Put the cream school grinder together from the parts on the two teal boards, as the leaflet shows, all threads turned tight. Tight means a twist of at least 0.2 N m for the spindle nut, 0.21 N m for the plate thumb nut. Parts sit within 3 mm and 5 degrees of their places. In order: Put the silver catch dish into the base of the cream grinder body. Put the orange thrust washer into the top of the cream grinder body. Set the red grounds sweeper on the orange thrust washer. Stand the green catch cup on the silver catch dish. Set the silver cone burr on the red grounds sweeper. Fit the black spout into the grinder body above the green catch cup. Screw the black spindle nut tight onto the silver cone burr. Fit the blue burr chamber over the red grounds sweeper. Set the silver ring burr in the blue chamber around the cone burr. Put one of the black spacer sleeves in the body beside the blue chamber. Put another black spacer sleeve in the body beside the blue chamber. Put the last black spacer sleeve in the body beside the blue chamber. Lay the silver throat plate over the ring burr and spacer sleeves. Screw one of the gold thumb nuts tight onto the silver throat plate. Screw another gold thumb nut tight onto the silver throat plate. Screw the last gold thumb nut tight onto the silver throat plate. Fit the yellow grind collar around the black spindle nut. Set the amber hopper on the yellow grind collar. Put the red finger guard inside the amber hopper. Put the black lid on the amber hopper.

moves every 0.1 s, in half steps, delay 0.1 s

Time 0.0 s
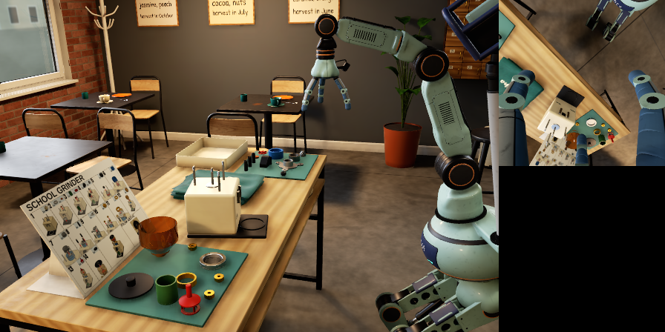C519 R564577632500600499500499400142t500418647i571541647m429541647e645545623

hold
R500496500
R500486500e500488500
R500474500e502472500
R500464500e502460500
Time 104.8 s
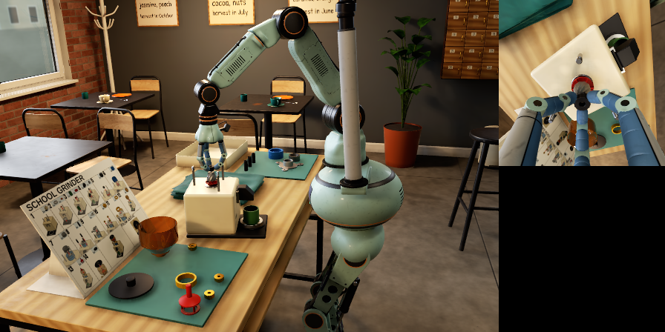C519 R467625621499600500514500401018t500483646i516508646m486509646e536512641

R500500500500618498500
R500500500500620500500
R500500500500616500500
R500500500500616500500
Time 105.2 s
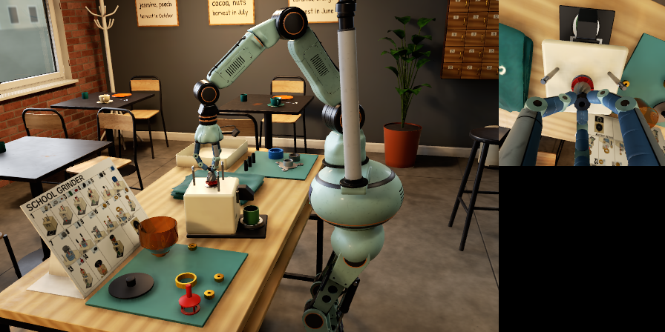C519 R467625621500600500441500420018t500483646i516508645m485509646e535512641

R500500500500618500500
R500500500500618500500
R500500500500618500500
R500500500500618500500
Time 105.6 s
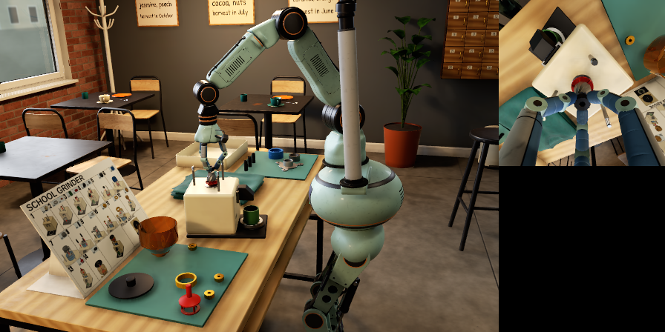C519 R467625621501600500400501496018t500483646i516508645m485509646e535512641

R500500498500618500500i481492490m517485488
R500500498500618500500
R500500500500618500500
R500500500500618500500
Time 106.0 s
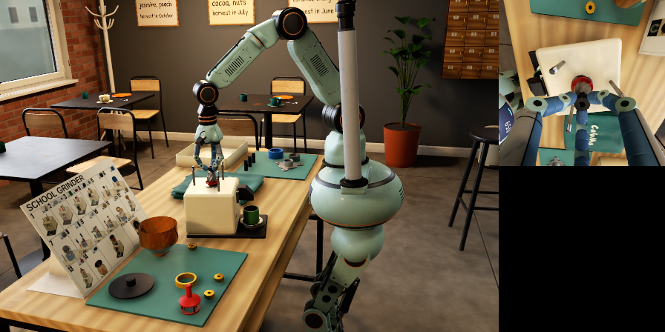C519 R467625621502600500434501575018t500483646i515509645m485509646e535512641

R500500500500618502500
R500500500500616502500
R500500500500618500500
R500500500500618500500
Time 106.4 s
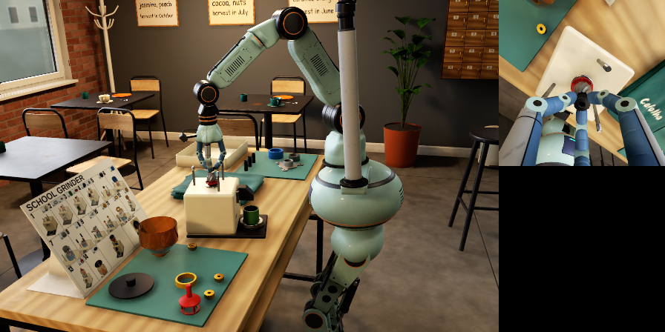C519 R467626621501600499517501599018t500483646i515509645m485508646e535512641

R500500500500618500500i483491490
R500500500500610500500t500512494i487493493m514490491
R500500500500568500500t500504498i495497498m505496498
R500500500500524500500t500499500i501500500m499500500
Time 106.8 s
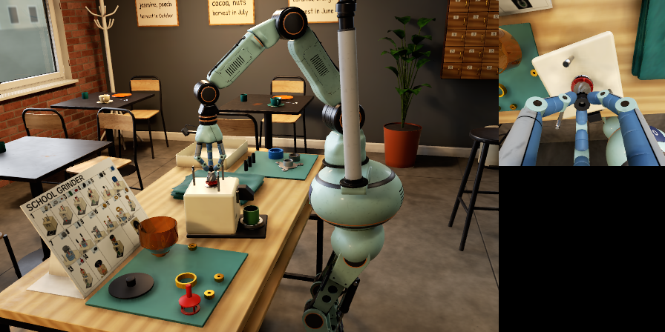C519 R467626621500600499584500555019t500483646i515509645m484509646e535512642

Rt500497500i503502500m497501500
Rt500496500i503502500m497502500
hold
Ri501501500m498501500
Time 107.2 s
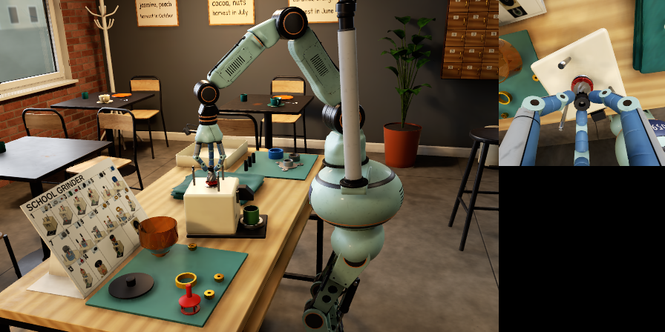C519 R467626621500600499586500551026t500479646i518510646m482510646e535512642

Rt500499500i501501500
R500500500500492500500t500499500m499501500
R500498500500452500500i501501501
R500496500500406500500
R500496500500386500500t500499500
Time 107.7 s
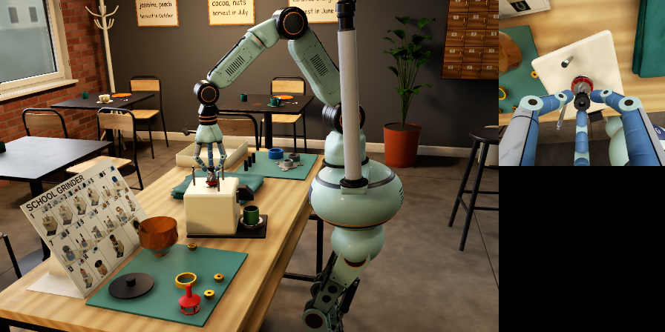C519 R467625621500600499571501571029t500477646i519512646m480512647e536512642

R500498500500382500500i501500500
R500500500500382500500
R500500500500384500500
R500500500500380500500
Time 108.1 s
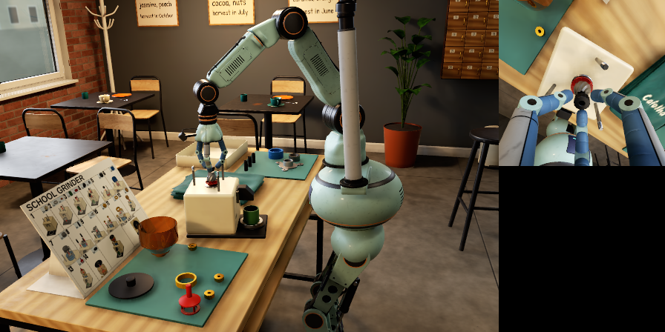C519 R467625621501600499490501599030t500477646i520512647m480512647e535512641

R500500500500382500500
R500500500500384500500
R500500500500384500500
R500500500500384500500
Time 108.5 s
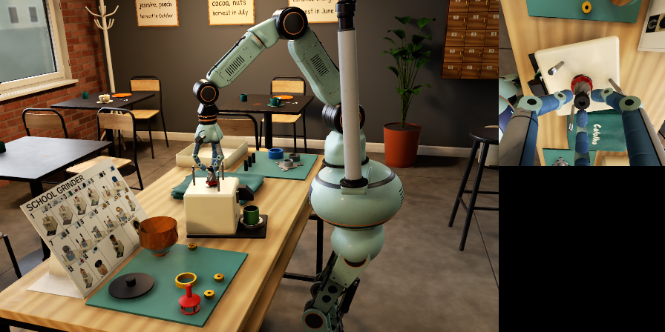C519 R467625621501600500416501554031t500476646i520512647m480512647e535512641

R500500500500382500500
R500500500500382500500
R500500500500380500500
R500500500500380500500
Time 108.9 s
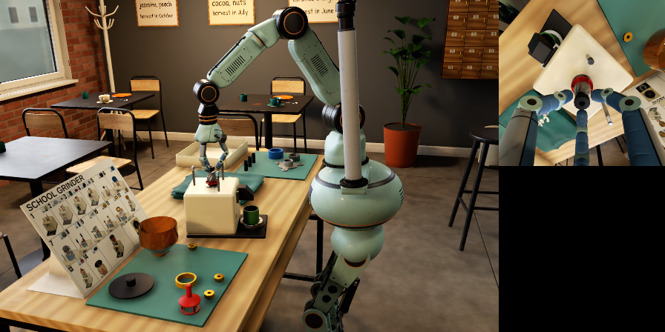C519 R467625621500600500405500469031t500476646i520512647m480512647e536512641

R500500500500382500500
R500500500500382500500
R500500500500382500500
R500500500500382500500
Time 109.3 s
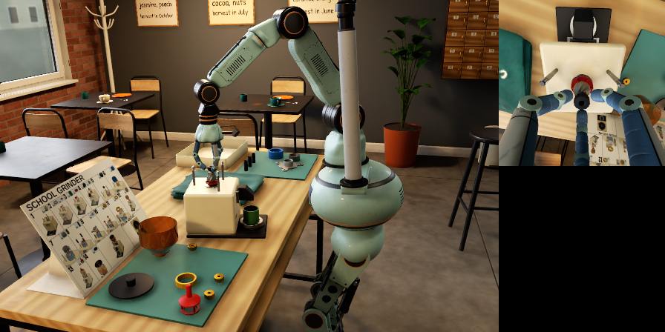C519 R467625621500600500465500406031t500476646i520512647m480512647e536512641

R500500500502382500500
R500500500502382500500
R500500500500382500500
R500500500500382500500
